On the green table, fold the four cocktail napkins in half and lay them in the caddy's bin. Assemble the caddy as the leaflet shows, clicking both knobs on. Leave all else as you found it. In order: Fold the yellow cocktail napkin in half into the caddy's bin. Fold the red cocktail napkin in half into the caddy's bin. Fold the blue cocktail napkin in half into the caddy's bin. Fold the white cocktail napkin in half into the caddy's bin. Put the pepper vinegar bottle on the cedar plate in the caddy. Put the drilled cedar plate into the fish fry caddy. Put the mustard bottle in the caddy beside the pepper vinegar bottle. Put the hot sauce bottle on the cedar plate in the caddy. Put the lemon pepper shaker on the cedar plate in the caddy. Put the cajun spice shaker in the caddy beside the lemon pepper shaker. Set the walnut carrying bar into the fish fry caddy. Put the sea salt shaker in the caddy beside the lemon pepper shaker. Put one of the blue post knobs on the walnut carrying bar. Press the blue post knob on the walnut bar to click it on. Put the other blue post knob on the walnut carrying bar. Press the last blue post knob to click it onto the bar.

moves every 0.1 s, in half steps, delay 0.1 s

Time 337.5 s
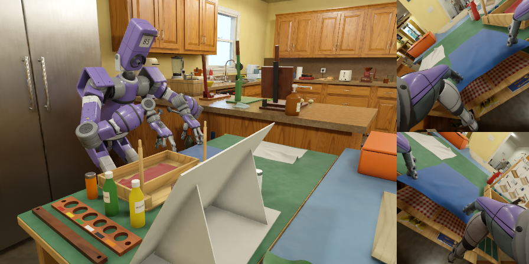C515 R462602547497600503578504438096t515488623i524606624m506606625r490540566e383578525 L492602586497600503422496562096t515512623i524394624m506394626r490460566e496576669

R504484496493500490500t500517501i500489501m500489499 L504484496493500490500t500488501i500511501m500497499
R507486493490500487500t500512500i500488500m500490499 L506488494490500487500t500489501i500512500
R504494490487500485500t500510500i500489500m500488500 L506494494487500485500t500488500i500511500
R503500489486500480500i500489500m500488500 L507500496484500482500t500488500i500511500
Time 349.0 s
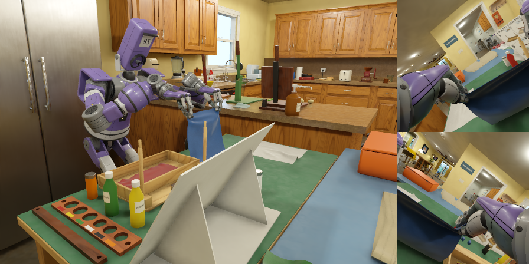C515 R493550518537588470569452446000t513540625i525549625m506551626r489543556e397555519 L526550559538588471431547555000t514460626i525452625m507451626r490457556e504554651

R474412486496500493500 L476412485494500494500
R459420479496500493500 L459420479496500493500e500454458
R445442471496500496500e456472479 L446442472497500494500e495460453
R438464467497500497500 L436466468497500494500e490472451
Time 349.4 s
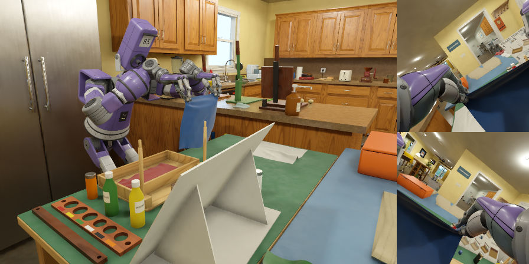C515 R487533514541585467567448447000t513540625i525549625m506551626r489543556e394548516 L520533555541585468433552553000t514460626i524453625m507451626r490457556e504545643

R433482462 L432482464
R429490461499500499500 L428488462
R433494462 L433494462
R440496464 L440498464
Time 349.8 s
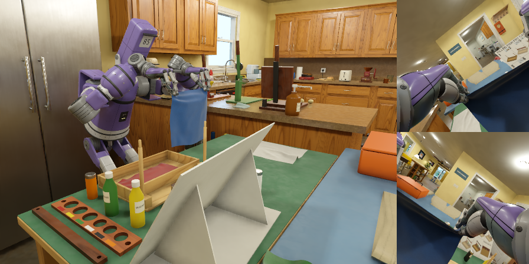C515 R474529507542584466566446448000t513540625i525549625m506551626r489543556e379548512 L506529548543584467434554552000t514460626i524453625m507451626r490457556e500542631

R450500465500498500500 L452500466
R457500466 L457500469e481486465
R466500469 L464500471e484476470
R472500472 L470500473e490470482
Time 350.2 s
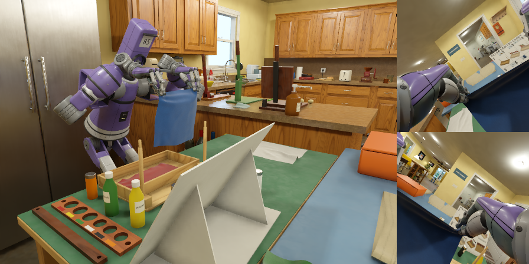C515 R464529500543584466566445449000t513540625i525549625m506551626r489543556e368548512 L496529541543584467434554552000t514460626i524453625m507451626r490457556e496539623

R476502473 L474502475e493466487
R477500475 L477498478499500499500e491466486
R484500485e479496502 L486500486e497478492
hold
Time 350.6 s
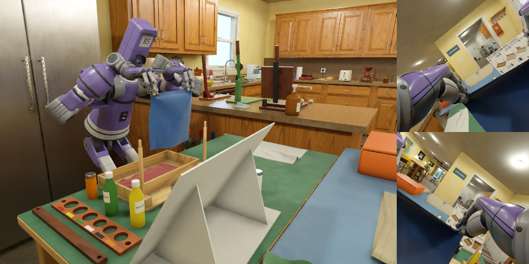C515 R459529495543584466566446448000t513540625i525549625m506551626r489543556e362548512 L491529536543584467434555552000t514460626i524453625m507451626r490457556e494533621

hold
hold
L500500500
hold
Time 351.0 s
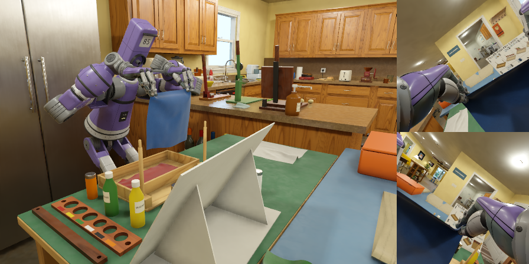C515 R458529494543584466566446448000t513540625i525549625m506551626r489543556e362547512 L491529536543584467434555552000t514460626i524453625m507451626r490457556e494533621

R500500500
hold
B500497500
B500492500
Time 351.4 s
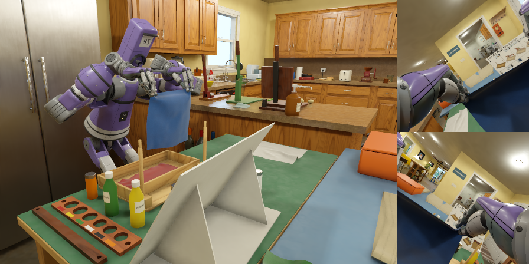C515 R458529494543584466566446448000t513540625i525549625m506551626r489543556e362547512 L491529536543584467434555552000t514460626i524453625m507451626r490457556e494533621

B500485500
B499479500
B499474501
B499470501
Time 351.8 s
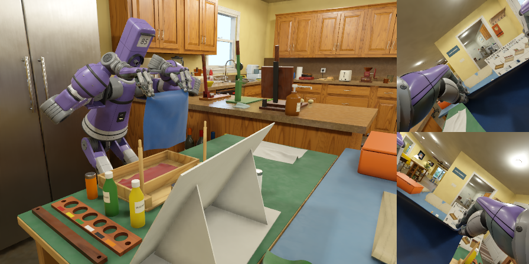C515 R454529489543584466566446448000t513540625i525549625m506551626r489543556e357547506 L487529531543584467434555552000t514460626i524453625m507451626r490457556e489533615

B499466501
B499463500
B499462500
B498463500
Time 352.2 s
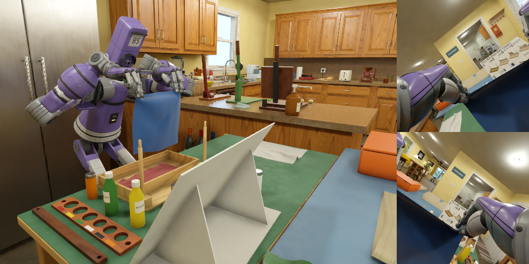C515 R445529479543584466566446449000t513540625i525549625m506551626r489543556e348547494 L478529520543584467434555552000t514460626i524453625m507451626r490457556e480533604

B498465501
B499468501
B499471501
B499477500
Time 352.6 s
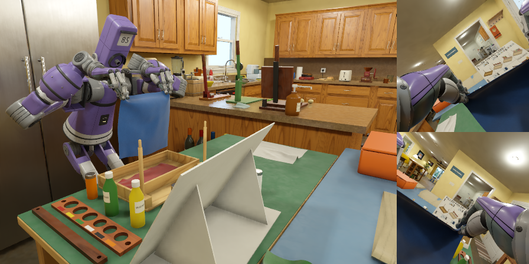C515 R436529468543584467566445449000t513540625i525549625m506551626r489543556e339547484 L468529510543584467434555552000t514460626i524452625m507451626r490457556e471533594

B499482500
B500489500
B500495500
hold
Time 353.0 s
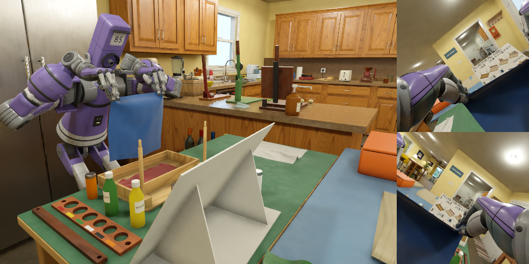C515 R432529463543584467566445449000t513540625i525549625m506551626r489543556e335547480 L464529504543584467434555552000t514460626i524452625m507451626r490457556e467533590

hold
hold
hold
hold
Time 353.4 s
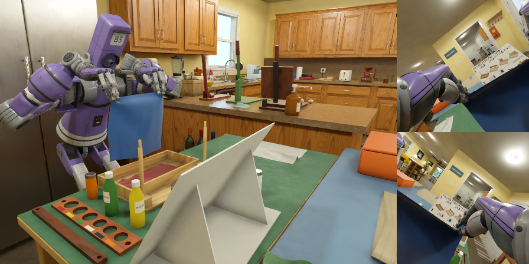C515 R432529463543584467566446449000t513540625i525549625m506551626r489543556e335547480 L464529505543584467434555552000t514460626i524452625m507451626r490457556e467533590

hold
hold
hold
R499506499 L499504499
R499512499 L497510497
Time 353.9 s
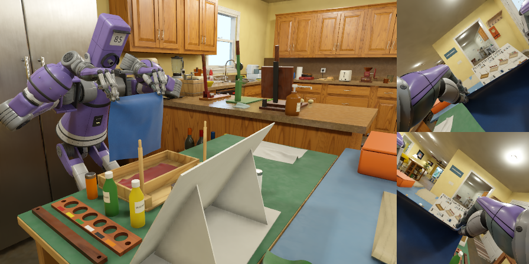C515 R432529463543584467566446449000t513540625i525549625m506551626r489543556e335547480 L464529505543584467434555552000t514460626i525452625m507451626r490457556e467533590

R497520497 L496514496
R496526499 L496518496
R496530499 L496520496
R496532499 L494524497499500501500
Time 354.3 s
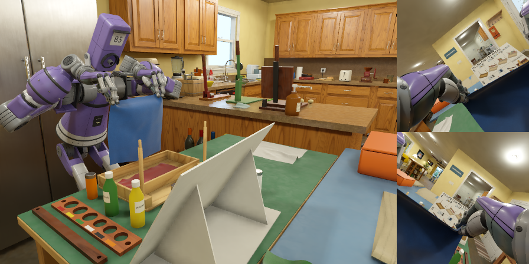C515 R431533463543584466566445449000t513540625i525549625m506551626r489543556e332549481 L463532504543584467434554552000t514460626i524452625m507451626r490457556e467535589

R494534497 L494524500
R494534500501500501500 L494526503501500501500
R494530503 L494522503
R493526504501500501500 L494518506501500501500
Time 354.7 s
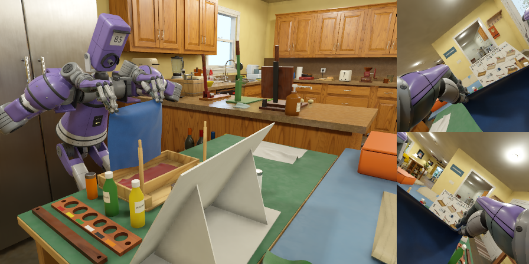C515 R430540463543584467566446448000t513540625i525549625m506551626r489543556e328551482 L462537504543584467434554552000t514460626i524453625m507451626r490457556e467538589

R493520504501500501500 L494514506
R494514506 L497510506501500501500
R496508504 L500506503
hold
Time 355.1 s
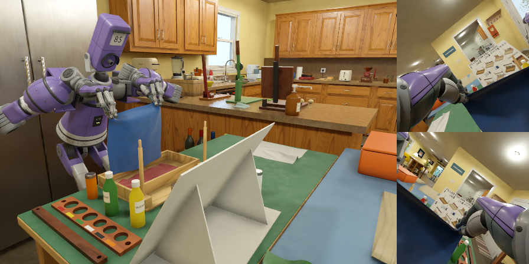C515 R429544464542585467567447448000t513540625i525549625m506551626r489543556e326552482 L461540505542585467433553552000t514460626i524453625m507451626r490457556e467540590

L500500500
hold
hold
hold
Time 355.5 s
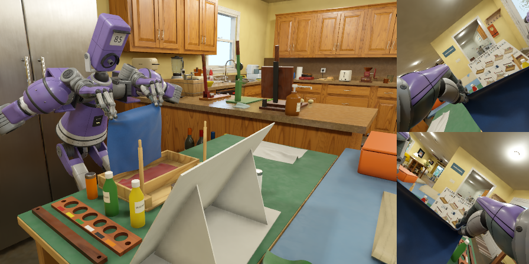C515 R429544464542585467567447448000t513540625i525549625m506551626r489543556e326552482 L461540505542585467433553552000t514460626i524452625m507451626r490457556e467540590

hold
L500500503
hold
hold
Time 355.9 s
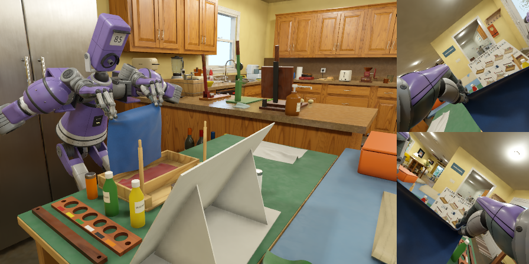C515 R429544464542585467567447448000t513540625i525549625m506551626r489543556e326552482 L461540505542585467433553552000t514460626i525452625m507451626r490457556e467540590

hold
hold
hold
R500506500 L500506500
R500510500 L500510500
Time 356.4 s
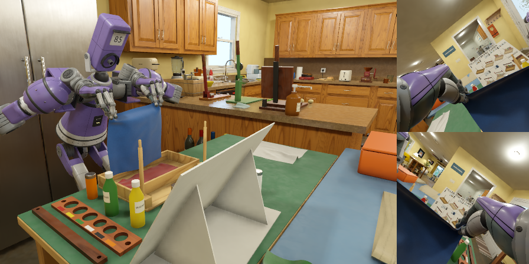C515 R429544464542585468567447448000t513540625i525549625m506551626r489543556e326552482 L461540505542585467433553552000t514460626i525452625m507451626r490457556e467540590

R500512500 L500512500
R500512500 L500512500
R500512500501500501500 L501512501
R501512499 L503512500
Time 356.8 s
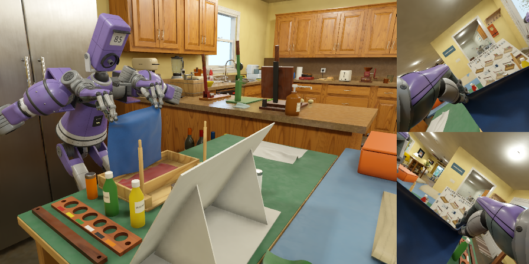C515 R429547464542585468567447448000t513540625i525549625m506551626r489543556e325553483 L461543505542585468433553552000t514460626i525452625m507451626r490457556e468542590

R506510497500500503500 L506510497501498501500e501498501
R510510493500500503500 L510510493
R513508490 L511508491501500501500
R511510489501500501500 L513510490
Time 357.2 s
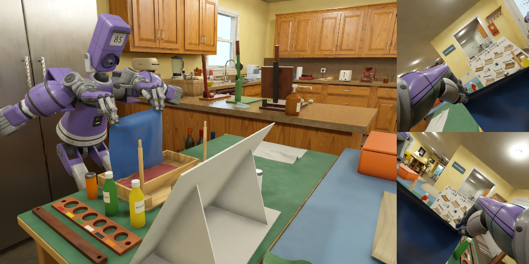C515 R431549463541586468568448448000t513540625i525549625m506551626r489543556e327554483 L463545504541585469432552552000t514460626i525452625m507451626r490457556e468542591

R511512489 L513510490
R513512490 L513510490
R514512489 L514512489
R514514489 L515514487
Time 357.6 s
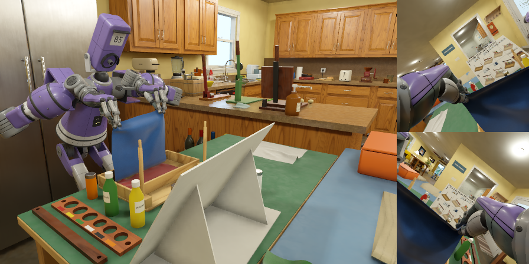C515 R433551461540586469568449447000t513540625i525549625m506551626r489543556e329555483 L465547502541586469432552553000t514460626i525452625m507451626r490457556e468543591

R515516487 L517516489500500503500
R515516487501500501500 L517516489
R517516486 L518516487501500501500
R517516486 L517518486501500501500
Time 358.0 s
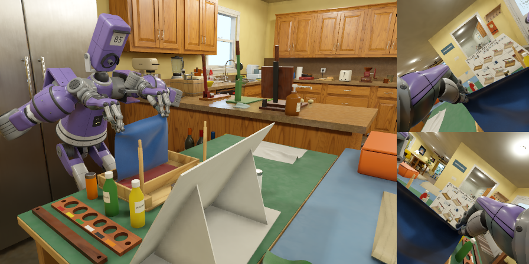C515 R437555458540587469568450447000t513540625i525549625m506551626r489543556e332557483 L469550499540586469432551553000t514460626i525452625m507451626r490457556e467545591

R518520484e511504500 L517520486
R517522486 L518520487
R517522486 L518522487
R517524486 L517524486e499504499
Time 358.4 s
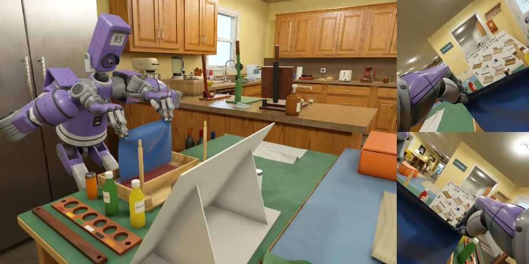C515 R440559455540587469568450447000t513540625i525549625m506551626r489543556e334559483 L472555496539587469431550553000t514460626i525452625m507451626r490457556e467547591

R518524487 L517526486
R517524486 L518522487
R517524486 L518524487
R517524486 L518524487
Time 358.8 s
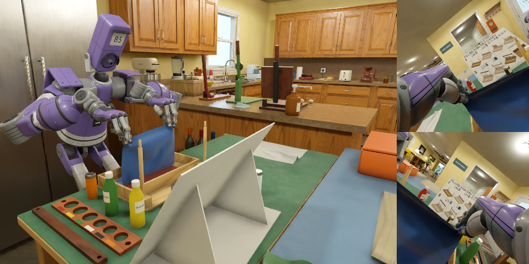C515 R444564452540587469568450447000t513540625i525549625m506551626r489543556e337561483 L476560493539587469431550553000t514460626i525452625m507451626r490457556e467549590

R517522486 L518524487
R520522486 L518522487
R518522484 L518520484
R517522486 L517520486
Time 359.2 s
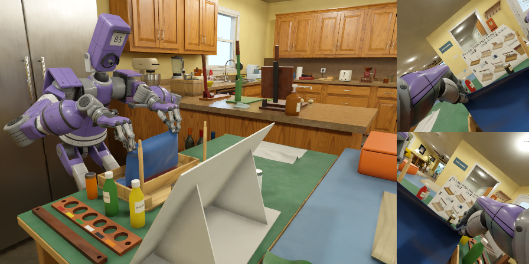C515 R448568449540587469568450447000t513540625i525549625m506551626r489543556e340563484 L480564490539587469431550553000t514460626i525452625m507451626r490457556e466551590

R517522486 L518520487
R517520486 L518520487
R517516486 L518518487
R517514486 L518516487
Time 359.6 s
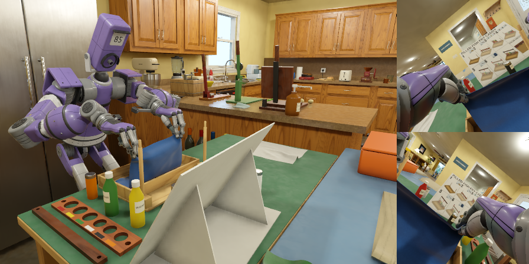C515 R451573446540587469568450447000t513540625i525549625m506551626r489543556e344565485 L483568487539587469431550553000t514460626i525452625m507451626r490457556e465552589

R515514487 L517514489
R514516489 L514514489
R514516489 L513516490e497498494
R513516490 L513516490
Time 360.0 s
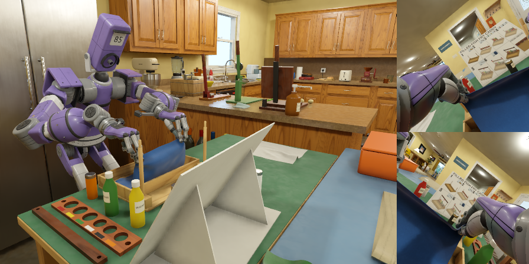C515 R454576444540587469568450447000t513540625i525549625m506551626r489543556e347566485 L487572485539587470431550553000t514460626i525452625m507451626r490457556e463553587

R511514491 L511514491
R507514493 L508514494
R504514496 L506514497
R501514499 L503514500
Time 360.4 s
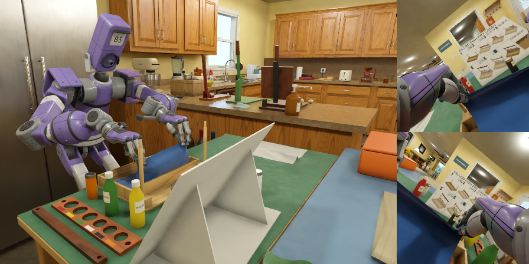C515 R456579442540586469568450447000t513540625i525549625m506551626r489543556e349567486 L488575484539587469431550553000t514460626i525452625m507451626r490457556e463553587

R500514500 L500514500
R500514500 L500512500
R500514500 L500512500
R500512500 L500512500
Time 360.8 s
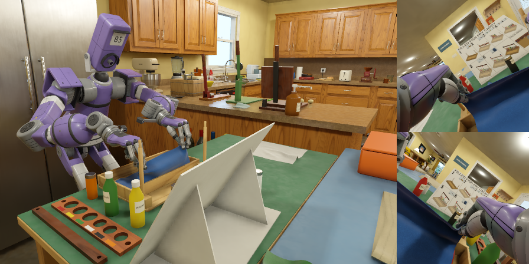C515 R456582442540587469568450447000t513540625i525549625m506551626r489543556e349569486 L488577484539587469431550553000t514460626i525452625m507451626r490457556e462555587

R500512500 L500514500
R499510501 L499512501
hold
R499502499
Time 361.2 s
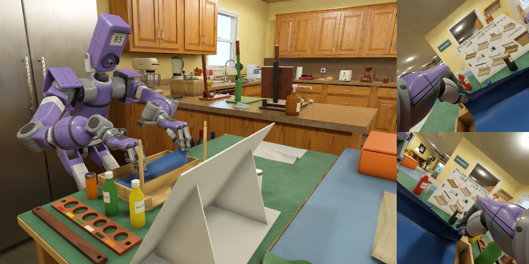C515 R456583442540586469568450447000t513540625i525549625m506551626r489543556e348570487 L488579484539587469431550553000t514460626i525452625m507451626r490457556e462556587

hold
hold
R497500503 L497500503
R494500506 L494500506
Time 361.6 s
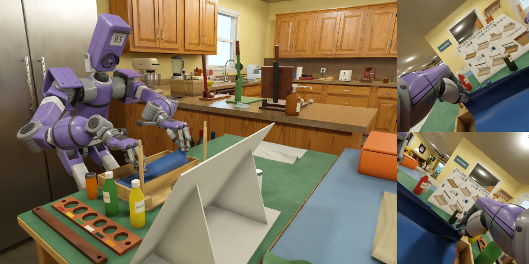C515 R456584442540586469568450447000t513540625i525549625m506551626r489543556e348570487 L488579484539587469431550553000t514460626i525452625m507451626r490457556e462556587

R490500507500500503500 L492500509
R490500507 L489500509
R490500507 L487500510
R489500509 L487500510
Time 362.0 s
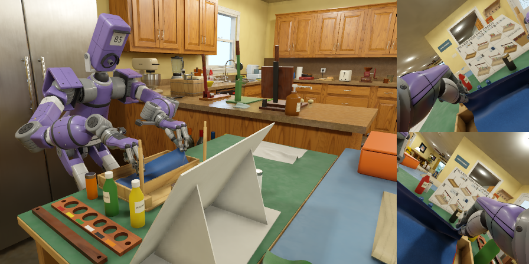C515 R454584444539587469569451447000t513540625i525549625m506551626r489543556e346570487 L486579486540587469431550553000t514460626i525452625m507451626r490457556e463557588

R487500510 L486500511
R485500513e482494496 L483500514e506498508
R485502513501500501500 L480504514503500500500
R482504513503500503500 L479506516503500503500
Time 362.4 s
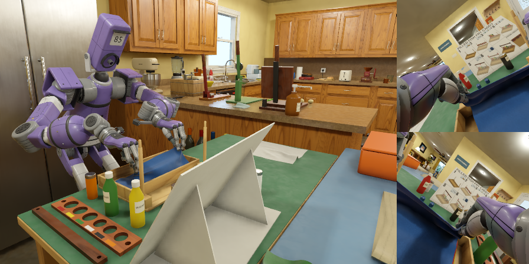C515 R451584446539587469569451447000t513540625i525549625m506551626r489543556e343569486 L482580488540587470431550553000t514460626i525452625m507451626r490457556e464557590

R483510514 L479510516504502504500
R482510516503500503500 L480510517
R482512516503500506500 L480514517503500503500
R480512514503500506500 L479514516503498506500
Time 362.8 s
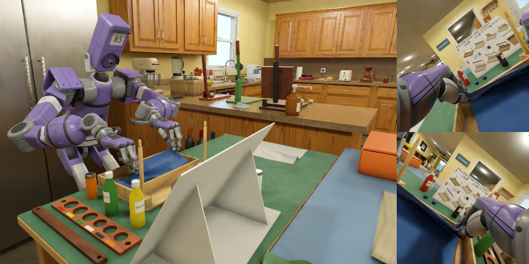C515 R447586450536589471570454446000t513540625i525549625m506551626r489543556e339569487 L478582492538588471431547554000t514460626i525452625m507451626r490457556e464559592

R482512513504500504500 L480514514
R483512511504500504500 L482514516503500503500
R487512510504500504500 L485516513504500504500
R492510509504500504500 L487514510506500506500
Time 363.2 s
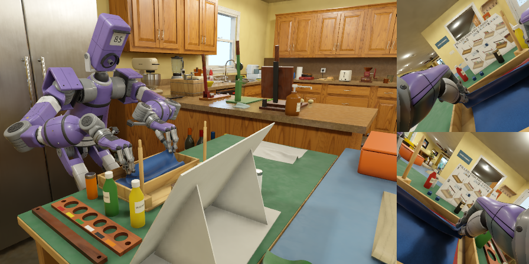C515 R444588452534590473571457444000t513540625i525549625m506551626r489543556e336569487 L474585495535590473429544555000t514460626i525452625m507451626r490457556e464562593

R492508506503500506500 L489512509504500504500e503498503
R493508504503500506500 L490510507504500504500
R496506504 L492508506504500504500
R496506504503500503500 L493508504503500506500
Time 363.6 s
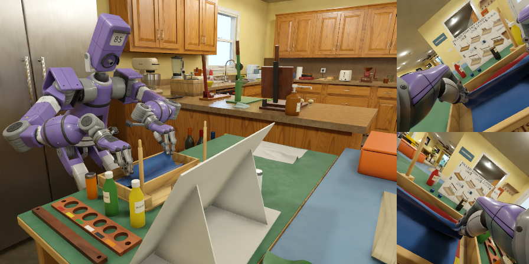C515 R442590454531592475573460444000t513540625i525549625m506551626r489543556e335569487 L472587497532592476428540556000t514460626i525452625m507451626r490457556e465562593

R496506501503500503500 L494508506503500506500
R496504501503500503500 L496508504
hold
hold
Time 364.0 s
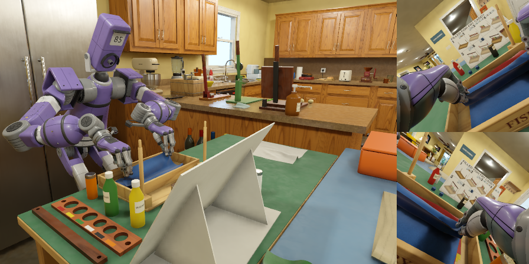C515 R442591454529593477573463443000t513540625i525549625m506551626r489543556e335569487 L471589497530593477427538557000t514460626i525452625m507451626r490457556e464562594

hold
R499500501501500501500 L499500501501500501500
R496502504 L497502503
R493504504501500504500 L496504504503502503500
R490504507501500504500 L496506504
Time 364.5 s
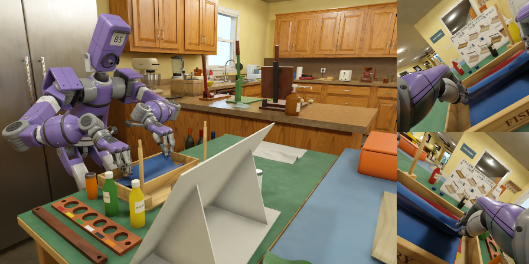C515 R441591455528593478574464442000t513540625i525549625m506551626r489543556e335568486 L470589498529593478427536557000t514460626i525452625m507451626r490457556e465562594

R489504509503500503500 L494508506504500504500
R487506510504500504500 L494508506503500506500
R489506509 L493506504503500506500
R490504507501500504500 L494506506503500503500
